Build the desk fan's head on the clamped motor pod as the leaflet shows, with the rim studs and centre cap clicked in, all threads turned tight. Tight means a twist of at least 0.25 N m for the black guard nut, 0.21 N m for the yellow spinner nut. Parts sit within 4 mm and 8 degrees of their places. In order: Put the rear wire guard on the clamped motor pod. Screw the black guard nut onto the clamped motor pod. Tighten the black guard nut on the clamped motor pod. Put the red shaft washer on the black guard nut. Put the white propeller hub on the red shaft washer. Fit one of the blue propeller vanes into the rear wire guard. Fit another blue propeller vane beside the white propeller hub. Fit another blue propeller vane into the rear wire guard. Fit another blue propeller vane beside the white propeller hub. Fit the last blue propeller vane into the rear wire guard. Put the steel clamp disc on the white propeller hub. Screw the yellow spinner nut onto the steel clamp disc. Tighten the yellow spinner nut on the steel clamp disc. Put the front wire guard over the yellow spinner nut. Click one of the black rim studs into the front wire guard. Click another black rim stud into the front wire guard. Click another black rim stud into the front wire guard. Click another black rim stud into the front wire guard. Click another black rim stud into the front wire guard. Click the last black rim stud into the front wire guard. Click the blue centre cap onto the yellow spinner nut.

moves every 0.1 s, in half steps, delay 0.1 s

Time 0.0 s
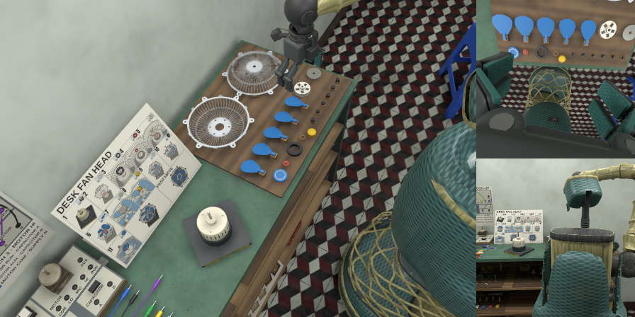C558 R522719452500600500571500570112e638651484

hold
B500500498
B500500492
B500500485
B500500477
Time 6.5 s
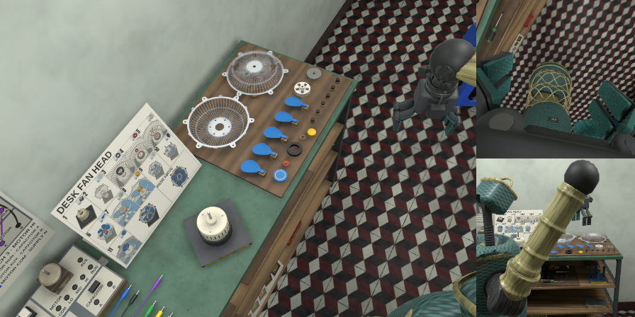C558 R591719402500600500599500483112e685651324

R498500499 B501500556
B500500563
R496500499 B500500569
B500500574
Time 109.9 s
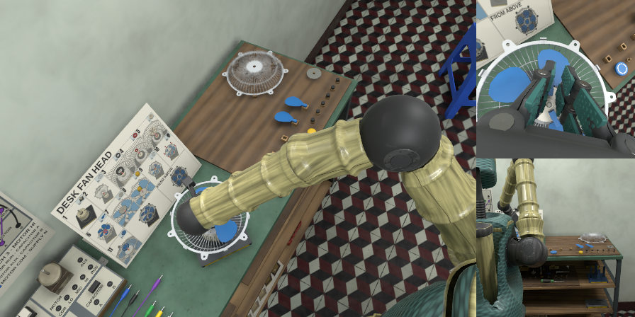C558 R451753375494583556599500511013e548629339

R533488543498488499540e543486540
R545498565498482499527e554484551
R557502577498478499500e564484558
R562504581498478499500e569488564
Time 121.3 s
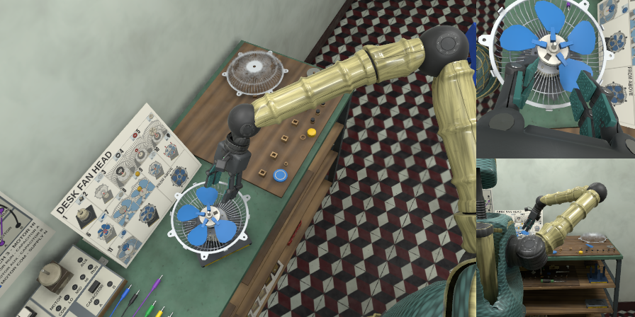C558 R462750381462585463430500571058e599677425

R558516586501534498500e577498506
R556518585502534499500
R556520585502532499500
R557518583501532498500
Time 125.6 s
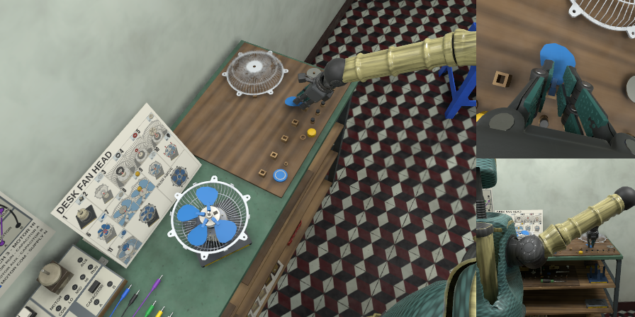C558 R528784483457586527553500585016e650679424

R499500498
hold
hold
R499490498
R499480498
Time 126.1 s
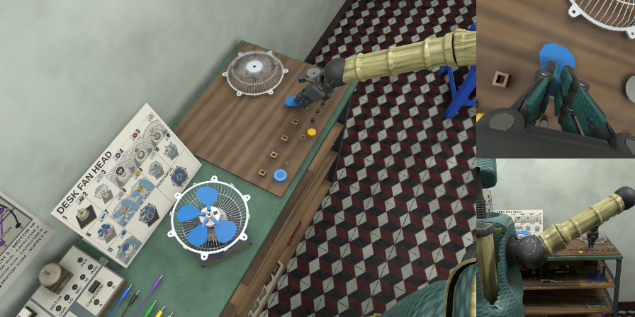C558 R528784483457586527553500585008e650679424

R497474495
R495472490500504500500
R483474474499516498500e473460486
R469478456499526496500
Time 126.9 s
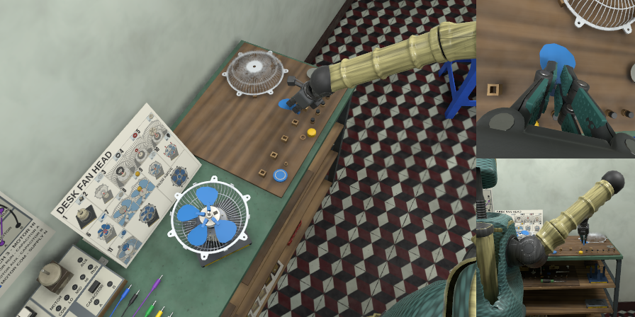C558 R520775469469588537573498568008e632658415

R444470413497550495500e382432440
R445470411497548495500e388444440
R445468411497548495500e392454441
R444470413495550496500e400464443
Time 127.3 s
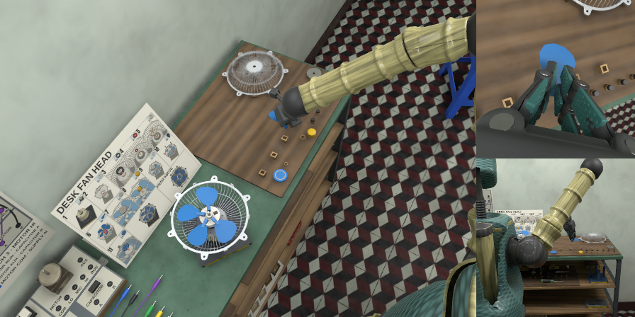C558 R510769453484589543591496541008e607643402

R445472411495550496500e404474445
R445472411495550496500e412480445
R445470409495550496500e416486446
R445468411494550498500e421490450
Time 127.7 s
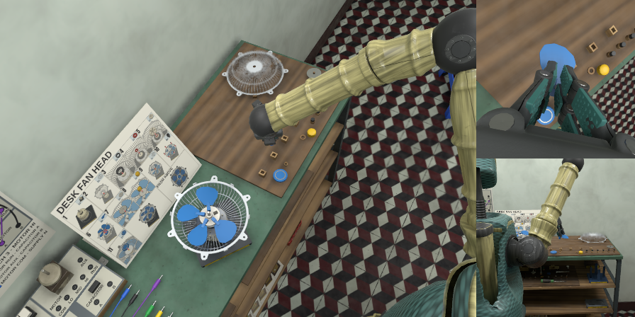C558 R497762431506590543600494501008e586636389

R445470411492550498500e427494451
R443470410492548498500e430500454
R443470410494548498500e436502456
R443470410494550500500e440504457
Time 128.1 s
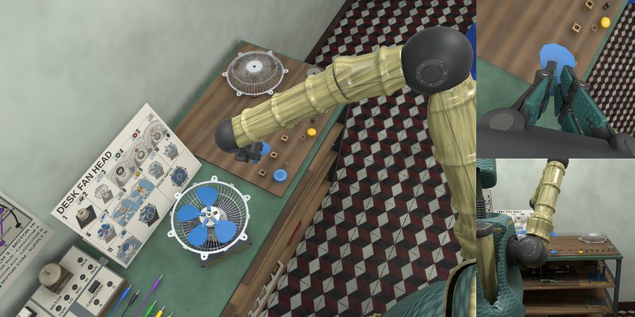C558 R485756412522591534593491465008e570634377

R445472411492550500500e445506459
R446472413492550500500e449508462
R448474416493548502500e454508464
R449478418493544502500e458508467
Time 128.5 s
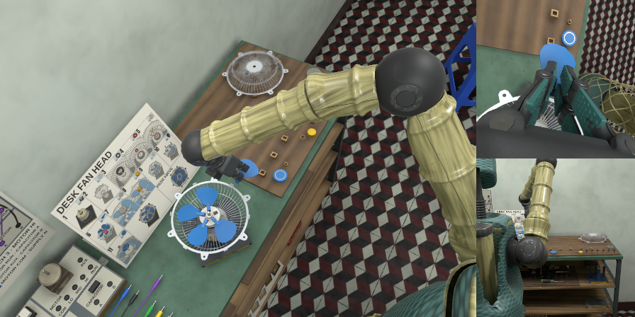C558 R473750393533592521574489433008e557635367

R452488423493542502500e458510471
R452498428495540503500e461512476
R466516446495530503500e469516487
R480532469496518501500e476518497
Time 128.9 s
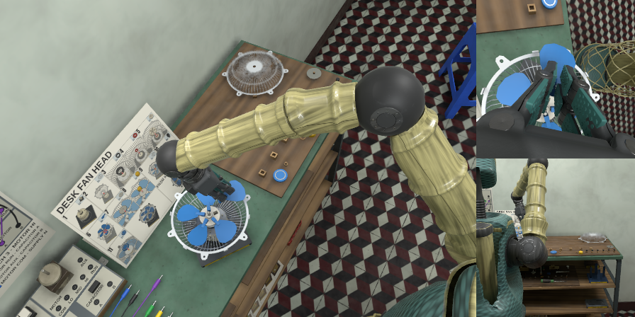C558 R463747375536593507549487414008e548637360

R491528489498510501500
R496512499
R500500500499500502500
R501498498
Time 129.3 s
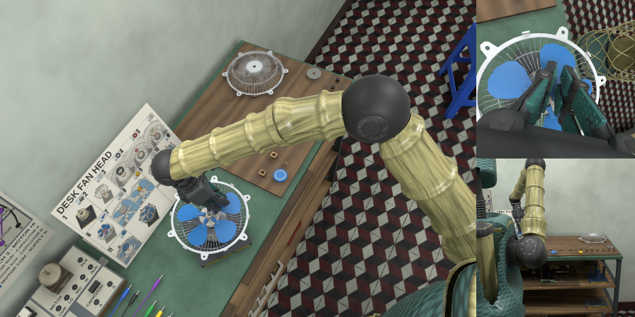C558 R460752371536593502541486410008e544640359

R500500500
R498504501
R498508501
R496510501
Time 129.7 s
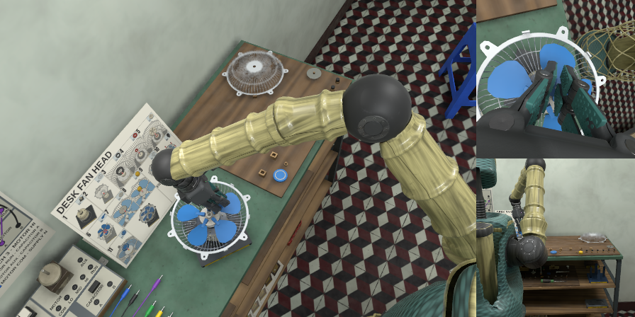C558 R460752371535594502541486410008e544640359

R496510501
R498510501502498499500
R499506502503494497500
R501502502505488497500
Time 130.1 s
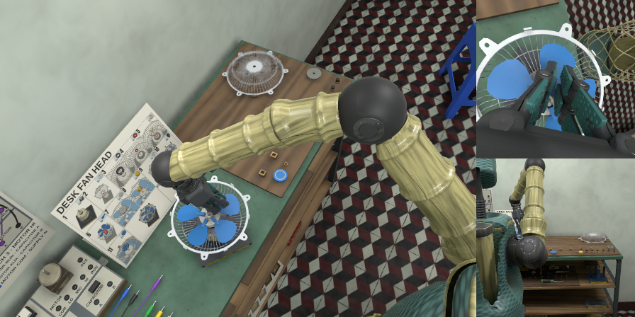C558 R459754371536593502541486410008e542641359

R500502500510490495500
R499502496517496492500
R496504493519502491500e472504454
R496504491520504489500
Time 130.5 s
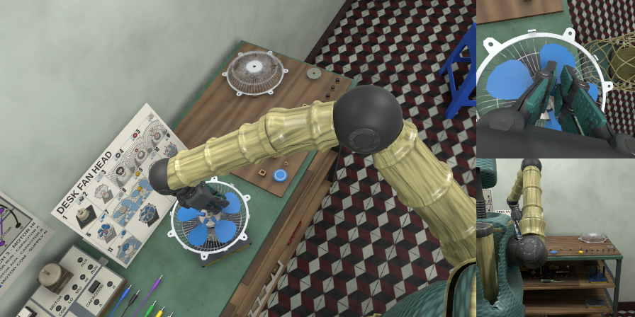C558 R459755372539591511546491412008e539641353

R496506491517506491500
R498508493512506493500
R498508493508504494500
hold
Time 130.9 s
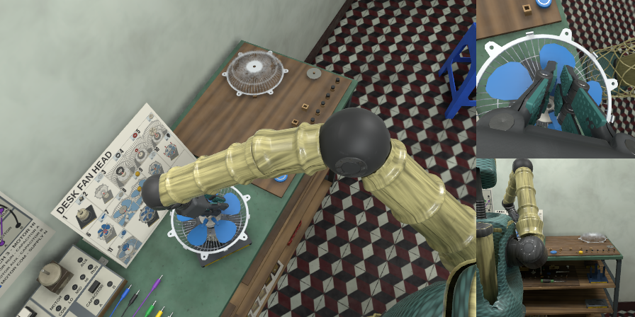C558 R459757370546586521542500409008e533643344

hold
hold
hold
R498500499498500501510
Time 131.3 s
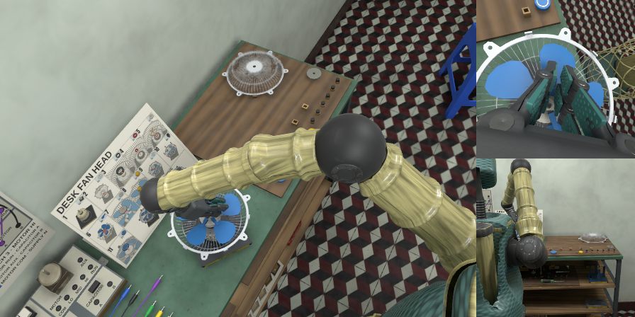C558 R459757370548585522542500409008e532644343

R499500498498500501505
R500496500500500500500
R500486500e505496504
R500474500
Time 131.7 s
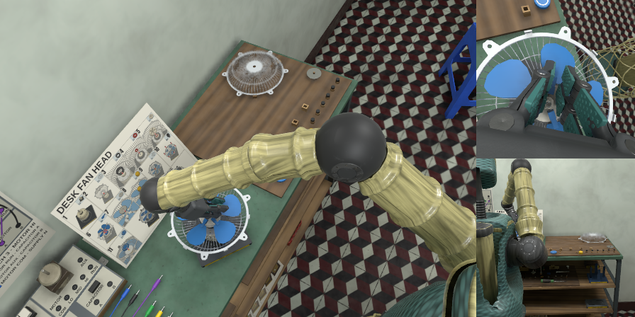C558 R458757370547585522542500409014e532643343

R505468506
R511468514499500502540
R521480535499500504540
R533494560496500505540e536486542
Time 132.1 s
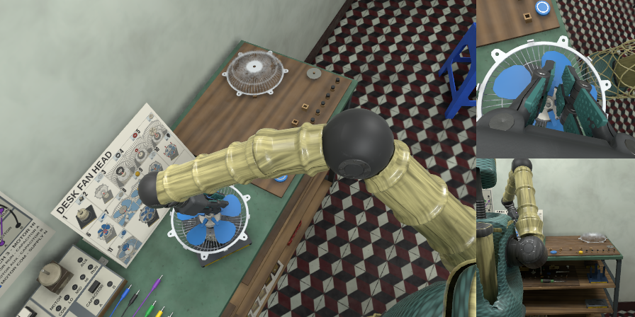C558 R459751371547586522542500409015e535641343

R543504579496500507535e545486559
R551506590495500509500e550486563
R553508591495500509500e550490558
R551512588498500508500e548494558
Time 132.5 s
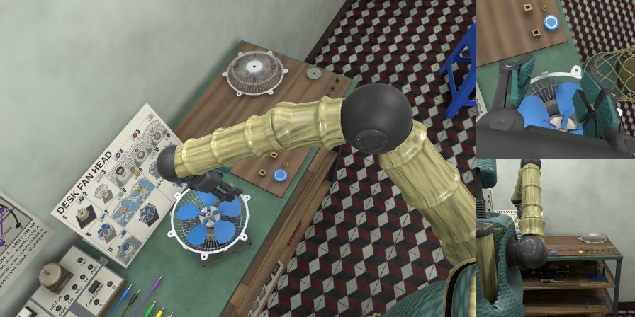C558 R468751387542589519542500409067e544637354

R550518592498500508500e547498560
R549522589495500509500e545502559
R551522590495500509500e547504560
R553522591498500508500e547506560
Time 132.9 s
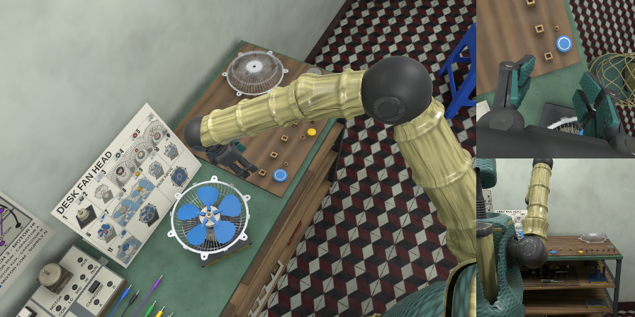C558 R479755407536592516542499409067e555637368

R551522590498500508500e548510558
R549522589497500510500e550514556
R549522587497500510500e550514556
R551522588498500508500e550516556
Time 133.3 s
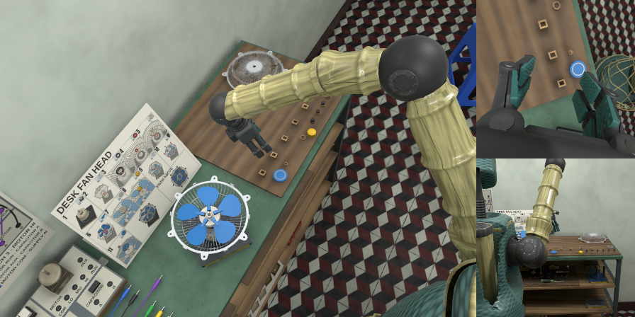C558 R489759424531594514541499409067e565639381

R551522590498500508500e548520556
R551522590497500510500e551524554
R549522587497500510500e551526553
R551522588498500508500e551530553
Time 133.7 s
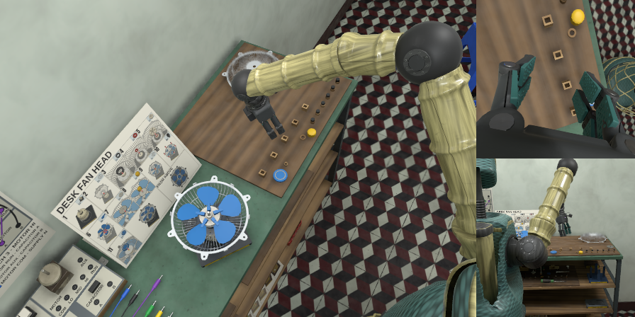C558 R499764444525596511541500409067e576644393

R551522588498500508500e550532550
R551522588498500508500e548534550
R549520589497500510500e549536548
R549522587497500510500e547540547
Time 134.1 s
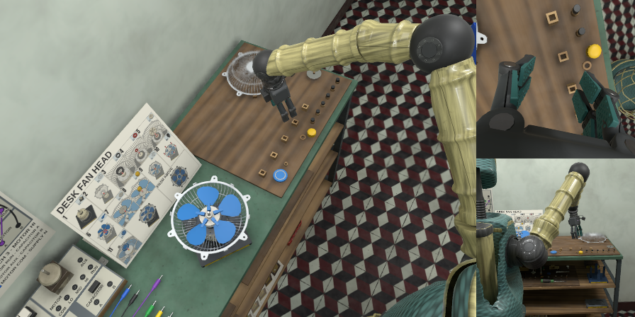C558 R512769466518598508541500409067e587651405

R551524588498500508500e545544545
R551522588498500508500e543546544
R551522588497500510500e541548543
R551522588497500510500e540550541
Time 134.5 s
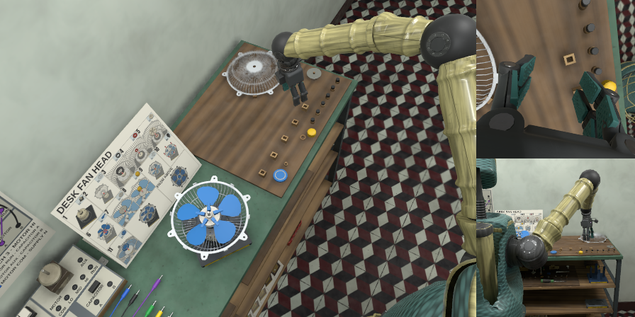C558 R523774486512599505541500409067e597661415

R549522587498500508500e534554539
R549522587498500508500e531558536
R549522587497500510500e527560535
R549520583498500508500e522560531
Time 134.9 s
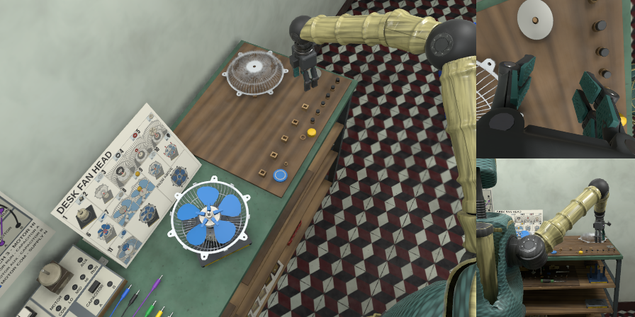C558 R532779503506600502541500409067e605673424

R540516568498500506500
R528512548499500504500
R514504525501500502500
hold
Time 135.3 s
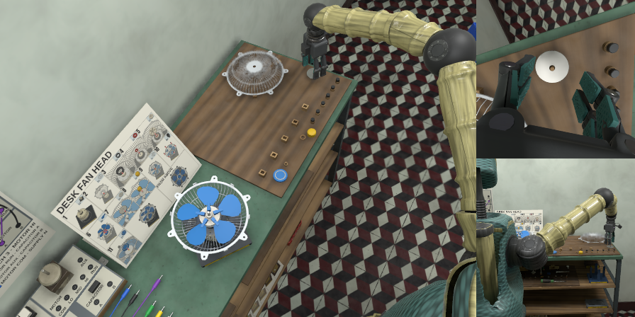C558 R542783521501600499542499409067e608685430

hold
R499498498
R498502499
R498514499
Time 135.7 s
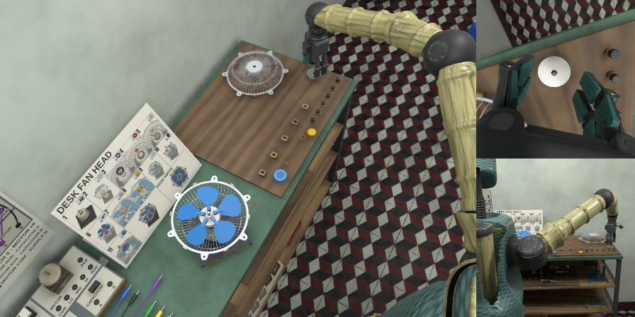C558 R543783522500600500542500409067e608685430

R498526499
R500530500
R500528500
R500516500
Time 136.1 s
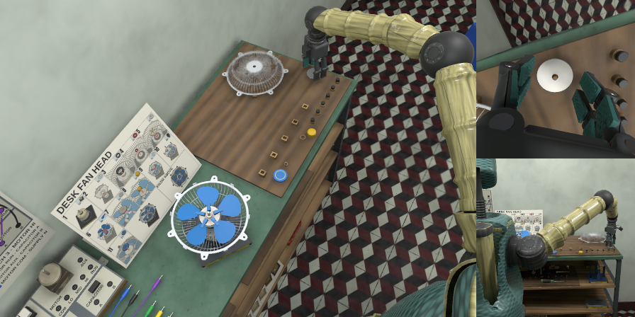C558 R543788523500600500542500409067e607687431

R499506498
R499500498
hold
R500498500500500500482
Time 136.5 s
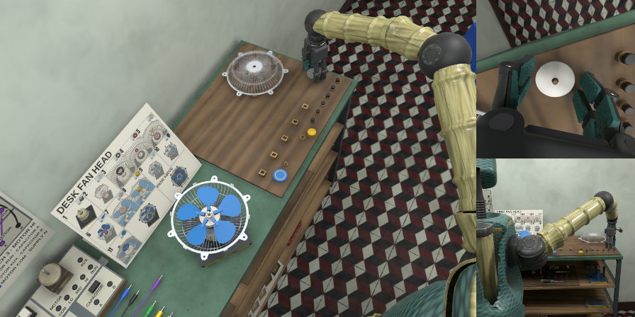C558 R542791523500600500542500409067e607688431

hold
hold
hold
hold
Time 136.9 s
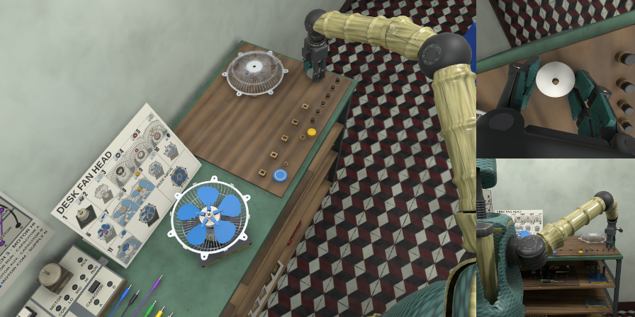C558 R542791523500600500542500409053e607688431

hold
R501484498
R499472496
R493466488500494500500e512484495
R485468475500488500500
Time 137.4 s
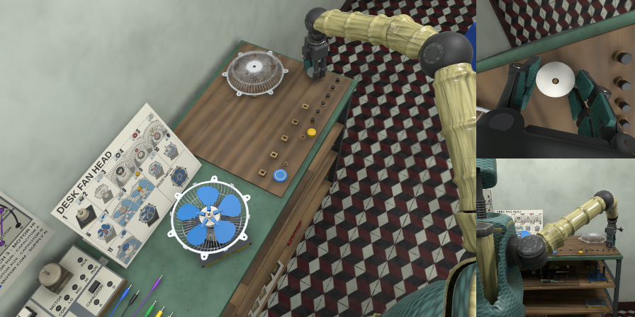C558 R543788523500600500542500409053e607687431

R470472452500478500500
R458476429500466500500
R448474414500458500500e512458481
R445474409498456499500e509464482
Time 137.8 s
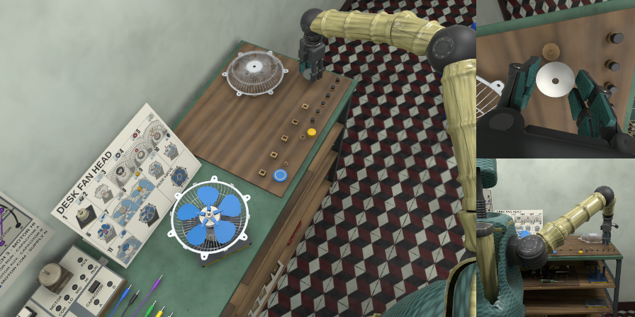C558 R537783513500600500556500417053e610680428

R446474407498454501500e508464481
R445476409498454501500e505466483
R445474409498456499500e501470484
R445474409498456499500e496474484
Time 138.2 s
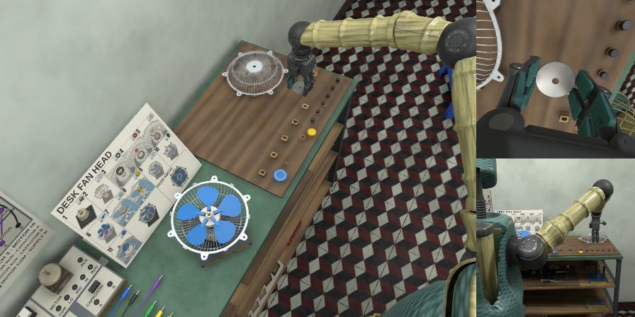C558 R525777493500600500581501441053e611671424

R444476406498454499500e494476484
R444476406500454500500e492476485
R446476407499456502500e489478486
R445476409498456501500e487482486
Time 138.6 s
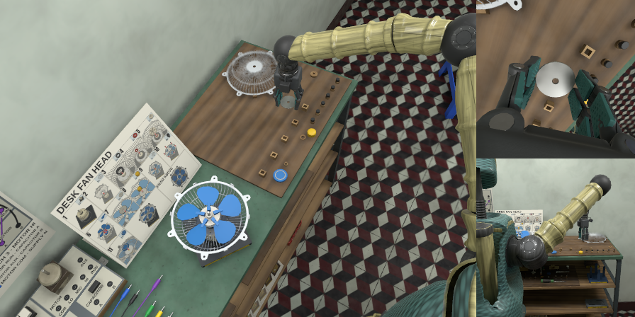C558 R515773475500600500595500468053e610665420

R445474409498456499500e483484487
R445476409498454499500e479484487
R445476409498454499500e477484487
R446476407498456499500e474488488
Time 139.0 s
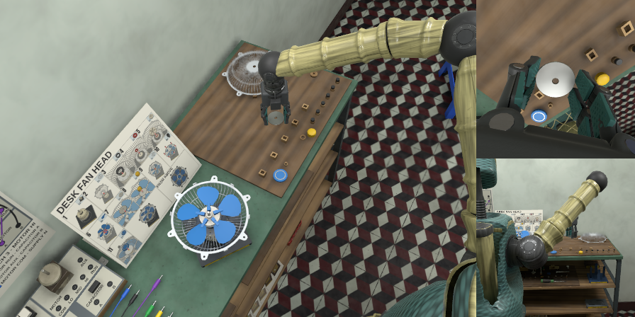C558 R502767452500600500600500507053e606661417

R445476409500456500500e472488488
R446476407499454502500e470490487
R446476407498456501500e467492486
R445476409498456499500e462492487
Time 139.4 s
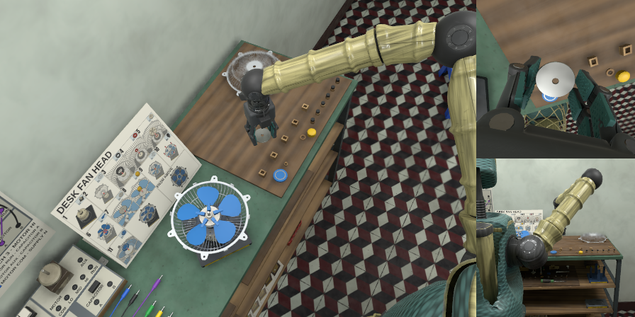C558 R490762432500600500592500540053e600658413

R445476409498456499500e460494486
R446478407500454500500e458494486
R446476407500454500500e456496485
R445474409499456502500e453496482
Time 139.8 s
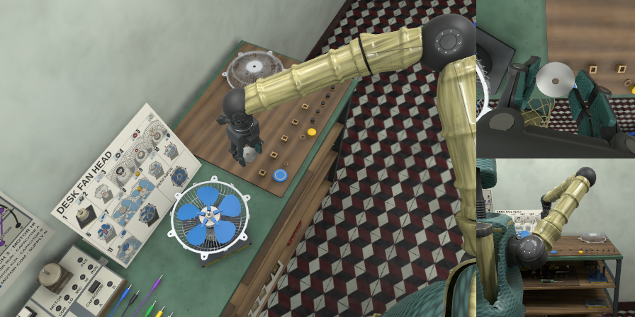C558 R480758414500600500576500565053e591656410

R445478409498456501500e451498482
R446480407498454499500e447500480
R444484406500454500500e444504479
R444488406499454502500e442506479
